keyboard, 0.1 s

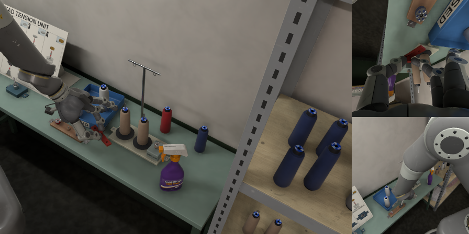R -162 869 787, 57 82 1, 14 -11 98, 9, tips 0 -21 175, 30 102 174, 0 12 176, -30 94 176. Camera 1642, 7 70 71, 99 -10 0

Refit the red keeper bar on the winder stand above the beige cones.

> d6 r21 w1 q3 x9
